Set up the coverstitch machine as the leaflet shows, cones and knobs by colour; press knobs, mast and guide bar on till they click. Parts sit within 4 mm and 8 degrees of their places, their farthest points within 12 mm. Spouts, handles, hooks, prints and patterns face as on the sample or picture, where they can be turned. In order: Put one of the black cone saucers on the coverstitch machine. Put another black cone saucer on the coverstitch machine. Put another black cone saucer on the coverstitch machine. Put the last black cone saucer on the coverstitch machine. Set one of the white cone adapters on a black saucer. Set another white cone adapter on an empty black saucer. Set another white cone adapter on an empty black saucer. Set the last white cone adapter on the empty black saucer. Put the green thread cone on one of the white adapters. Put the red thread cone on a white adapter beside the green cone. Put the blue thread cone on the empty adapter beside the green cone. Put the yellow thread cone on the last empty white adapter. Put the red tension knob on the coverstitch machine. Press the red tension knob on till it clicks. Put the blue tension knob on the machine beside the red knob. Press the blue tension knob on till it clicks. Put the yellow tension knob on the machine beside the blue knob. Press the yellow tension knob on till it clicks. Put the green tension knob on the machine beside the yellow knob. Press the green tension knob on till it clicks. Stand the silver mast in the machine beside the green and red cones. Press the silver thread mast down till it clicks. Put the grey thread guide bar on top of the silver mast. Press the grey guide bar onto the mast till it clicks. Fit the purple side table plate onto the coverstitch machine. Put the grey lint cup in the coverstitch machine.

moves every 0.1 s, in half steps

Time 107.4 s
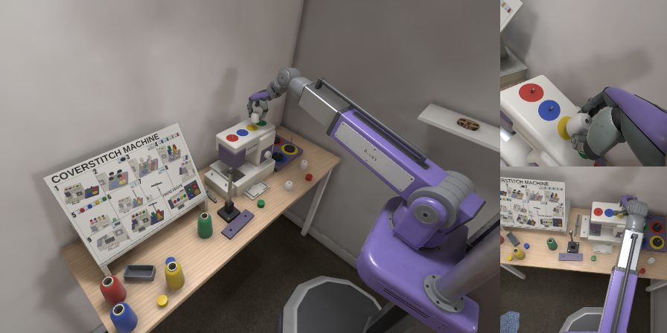C542 R516645499500600499419500559030t515524621i524570623m506569623r492528565l483531556e555599464

R568506599
R568514599
R565524599
R561536594
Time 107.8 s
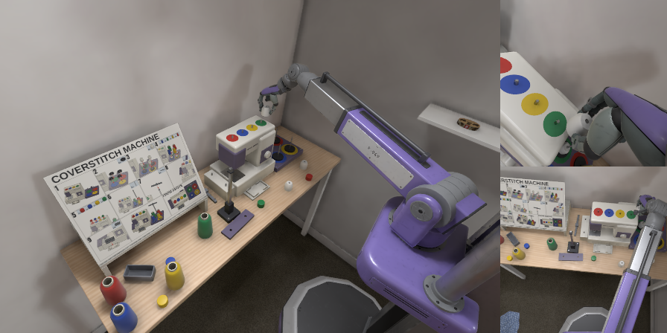C542 R529649518500600499419500559030t515524621i524570623m506569623r492528565l483531556e565601481

R559548591
R555562586
R553568583503500500500
R550574580
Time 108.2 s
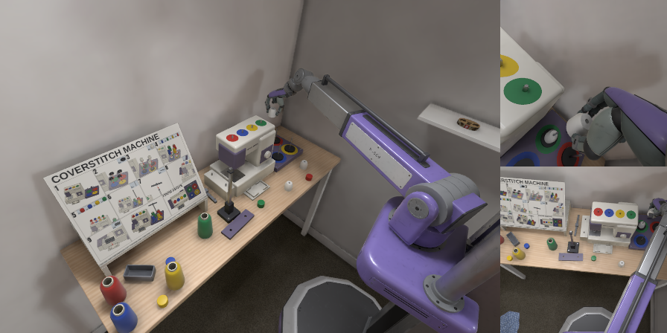C542 R539661535499600500419500559030t515524621i524570623m506569623r492528565l483531556e573610497

R548576577
R546578575
R545580574
R542582569
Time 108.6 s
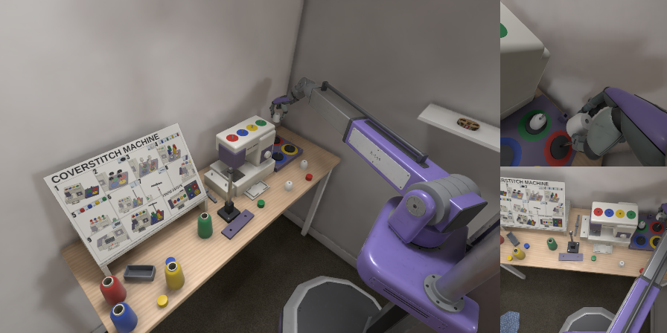C542 R548677550499600500419500559030t515524621i524570623m506569623r492528565l483531556e580624511

R533576555t500510498m500495498r500501498
R523566536
R512546516
R505522503
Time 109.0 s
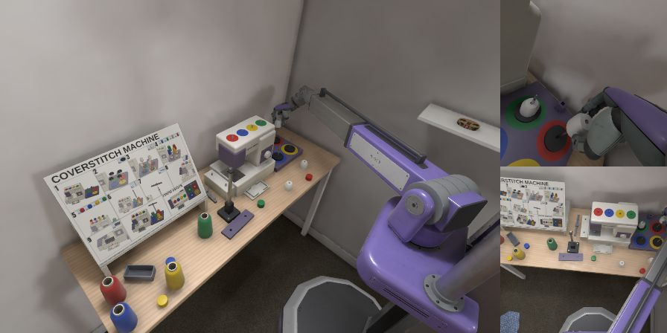C542 R551689557499600500419500559030t514524622i524569623m506568622r492529564l483531556e584636520

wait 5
R500496497
hold
hold
R500498497
hold
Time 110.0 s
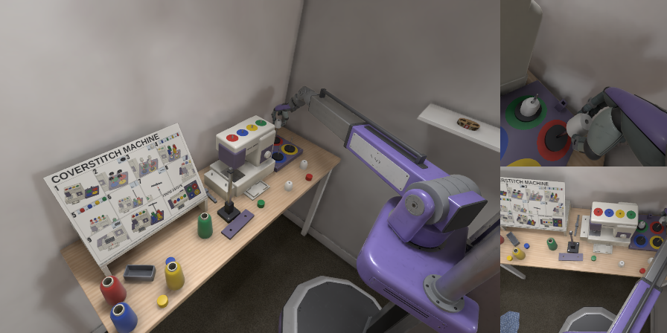C542 R551689557500600500419499559030t514524622i524569623m506568622r492529564l483531556e584636519

hold
R500508500
R500518500t502511497i500494499
R500524500
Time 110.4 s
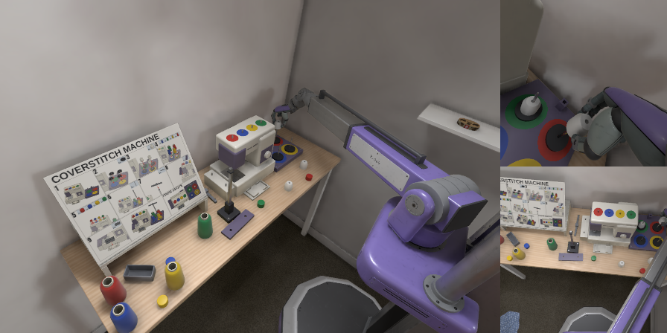C542 R551692557500600500419500559030t514524622i524569623m506568622r492529564l483531556e584638519

R502526499
R502538499
R502552499
R502566499
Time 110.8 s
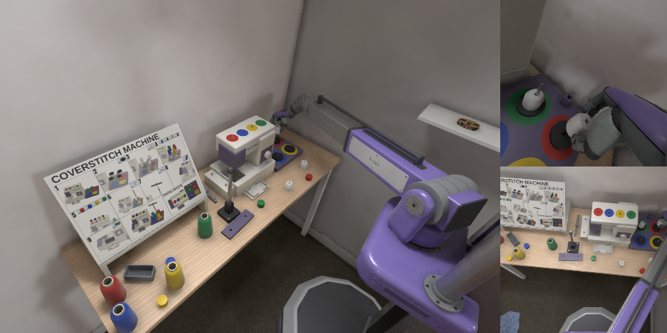C542 R551700557500600500419500559030t515524622i525569623m506568622r492529564l483531556e584645520

R500570497
R502558499
R499540498t501508498i499496499m500497499
R500520500t500503500i500499500m500499500r500500499
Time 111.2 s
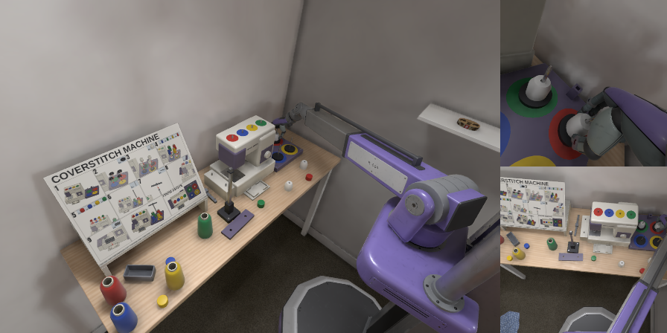C542 R551711557500600500419499559030t515524622i524570623m506569622r492529564l483531556e584655520

R500508497t500499500i500501500m500501500r500499500l501500500
Rr499500500l499500500
R500500497t500499500i500501500m500501500r500500499l499500500
Ri500501500m500501500r500501500l500500501
Rt500497500i500503500m500503500l501500500
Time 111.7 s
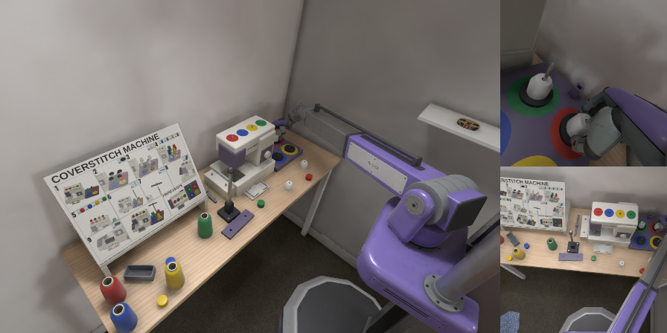C542 R551712557500600500419499559034t514522622i525571623m506570623r492529564l482531556e584656520

R502498499t500494500i500506500m500507500r500500503l501500504
Ri499506500l500500504
Rt501497500r499501510l499500509
R502498499m500502500l500500506
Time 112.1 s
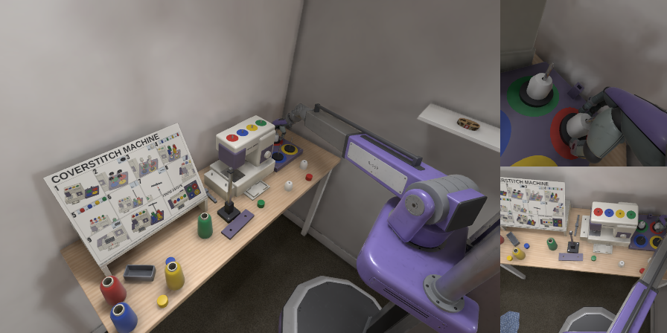C542 R551712557500600500419499559046t515517622i524577623m506577623r492529569l483531561e584656520

Rl500500506
Rr500502504l500502506
R502498499l500501503
Rr500501502l500501502
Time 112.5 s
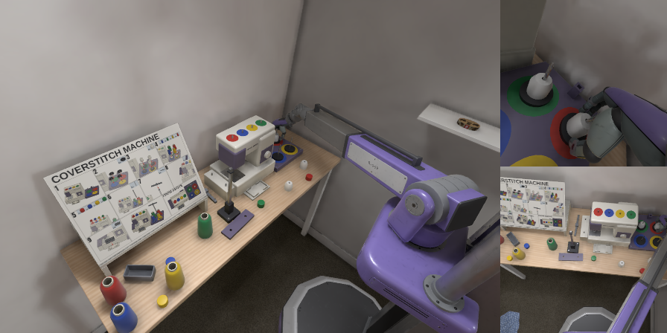C542 R552712557500600500419499559046t515517622i524578623m506578623r492531577l482532568e584656520

Rl500501502
R502486499
R502468499
R500446497t500498500i500502500m500502500l500500501
R499434496
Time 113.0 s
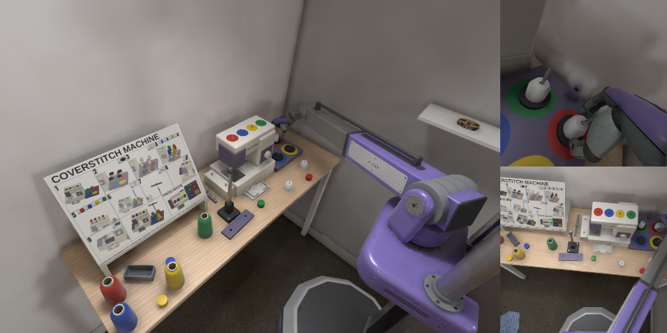C542 R552707557500600500419499559047t515516622i524578623m506578623r492531578l482532570e584652520

R499434486t500499500
R497448467499498498500
R499462447
R508478433500498500500
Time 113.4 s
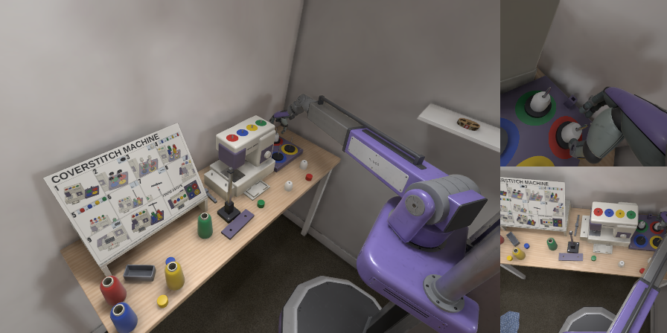C542 R551697552500600500419500558049t515515622i524580623m506580623r492531578l482532570e583643515

R529490421
R552500414
R572508410
R582516413
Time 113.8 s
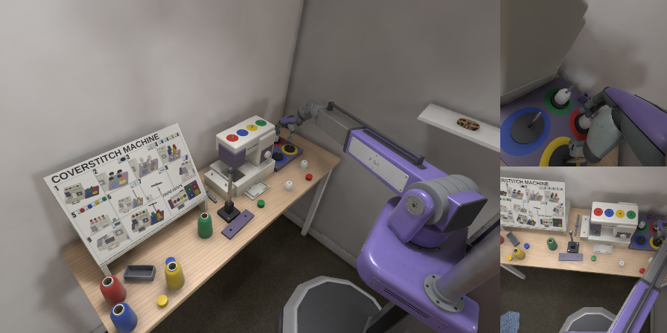C542 R560696536500600501419499558049t515515622i524580623m506580623r492531578l482532570e592642498

R585524418
R588526421
R588532424
R583538427
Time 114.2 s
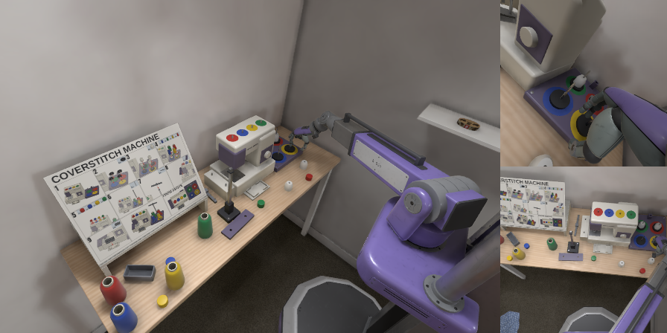C542 R576702520499600501419499558049t515515622i524580623m506580623r492531578l482532570e607646483

R568544441499502498500
R546546461
R524540479
R511522491
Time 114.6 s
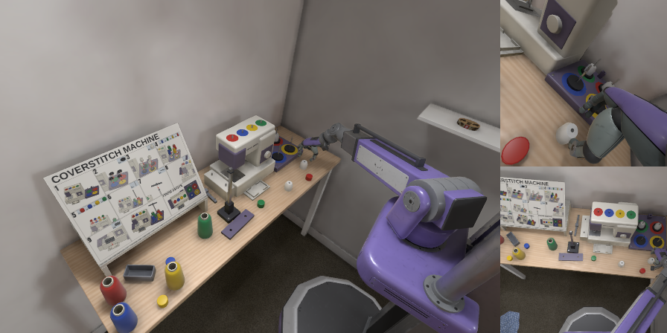C542 R587710511500600501419500559049t515515622i524580623m506580623r492531578l482532570e615653474

hold
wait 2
R500498500
hold
R498498501
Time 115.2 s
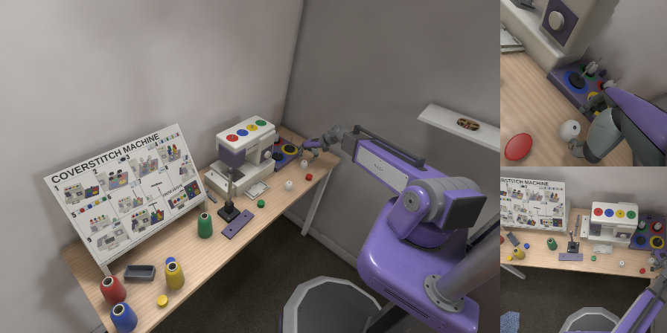C542 R587711511500600500419500559049t515515622i524580623m506580623r492531578l482532570e615654474

hold
hold
hold
R502512499
R502526499
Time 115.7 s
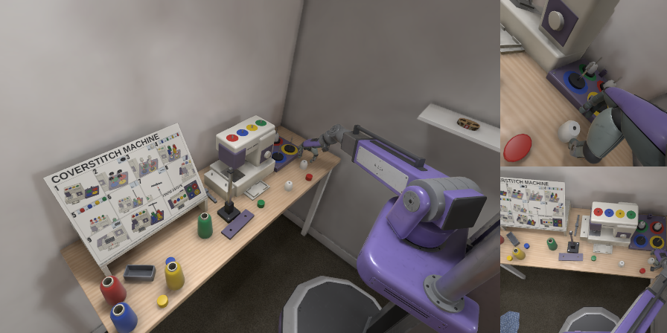C542 R587712511500600500419500559049t515515622i524580623m506580623r492531578l482532570e615654474

R500538500498500501500
R500538500
R500534500
R502528499t500502500i500498500m500499500
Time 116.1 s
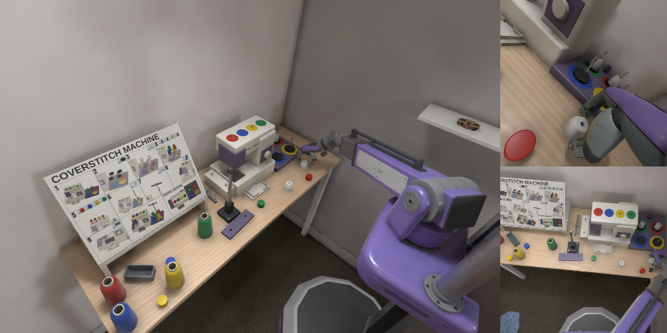C542 R587719511500600499419500559049t515515622i524580623m506580623r492531578l482532570e615660475

R500518497t500505500i500495500m500495500
R499510498t500509500i500492500m500492500
Rt500510500i500490500m500490500
R500500500i500489500m500489500
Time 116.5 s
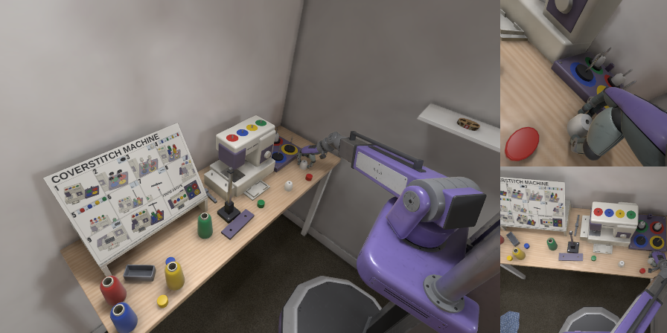C542 R587722511500600499419500559034t515523622i524572623m506572623r492531578l482532570e615663475

Rt500501500i500494500m500501500
Rt500503499i499499499m500500499
Rt501509497i499498499m500498498r500499496l501500498
R500488500t501511497i499497499m500495499l501499496
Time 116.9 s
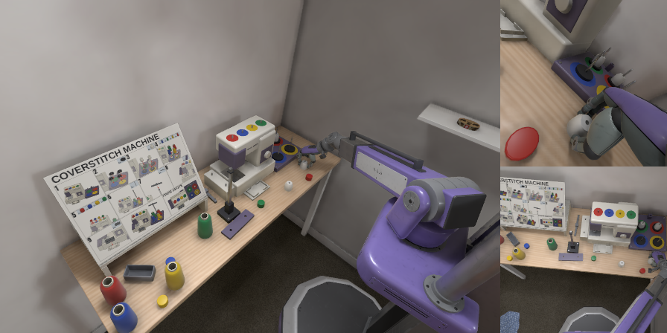C542 R587722511500600500419500559033t515523622i524570623m506571622r492531578l482532570e615663475

R498466501t501507498m500496499r500499496l502499496
R493440511t501508498i499494499m500495499r500499496l502499496
R483418526r500499496l501500496
R475406545r500499496l501499496
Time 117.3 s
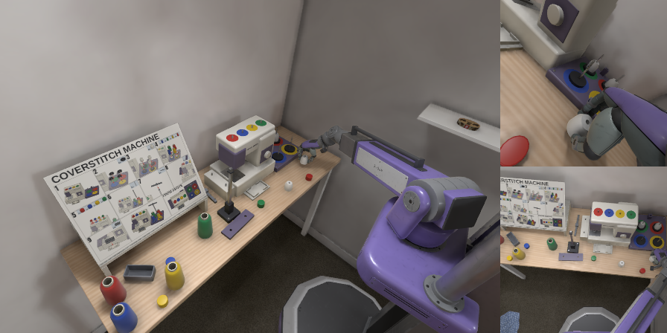C542 R585712514500600500419500559032t515524622i523570623m506571623r492530573l483531564e614654477

R466402557t501509498r500499496l501499496
R461406566t501510498r500499496l501500496
R456412573i500494499m500495499r500499496l500500497
R454428574t501512497i500493499m500494498r500499496
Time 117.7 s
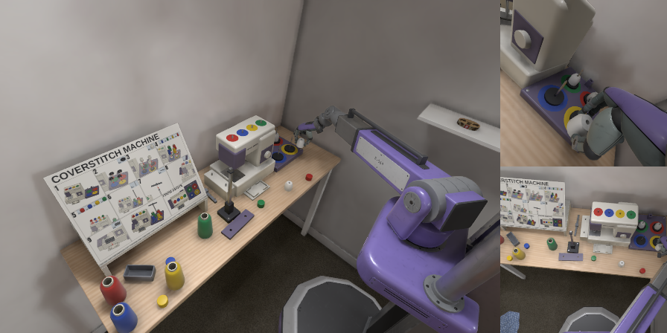C542 R578694526500600499419500559032t515524622i524570623m506570623r492529569l484531559e607640489

R457448572r500500496l500500498
R466474557r500500496
R477500539
R489512519
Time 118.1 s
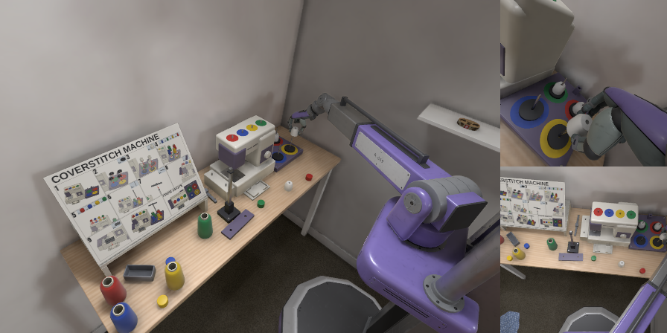C542 R571688538500600499419501559031t515524622i524569623m506570622r492528565l483531557e601635500

R497510505
R500502500
hold
hold
R502508499
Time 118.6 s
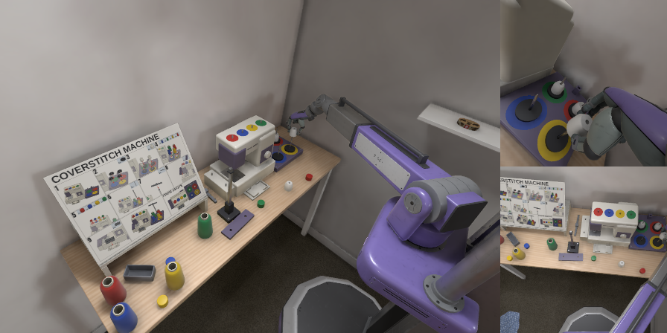C542 R570689539500600499419500559031t515524622i524569623m506570622r492528565l483531556e601636501

R502518499
R502526499
R500530500
R500540500
